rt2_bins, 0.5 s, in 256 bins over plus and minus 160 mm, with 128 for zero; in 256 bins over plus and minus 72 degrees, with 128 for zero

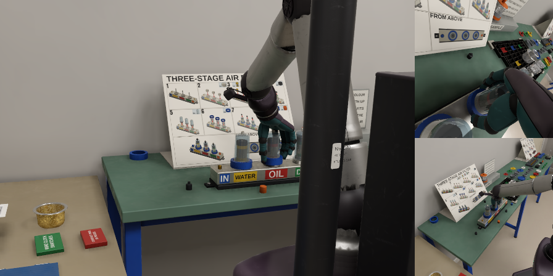R 526 -148 71, 0 1 -100, 44 -90 -1, 49, tips 16 15 124, 23 79 125, 3 80 125, -13 73 121, -28 75 109. Base. Camera -508 520 409, 88 -41 -23, -41 -91 2

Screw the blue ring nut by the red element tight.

0 127 125 128 128 128 24 164 128 128 128 128 128 128 128 128 128 128 128 128 128 128 128 128 128 128
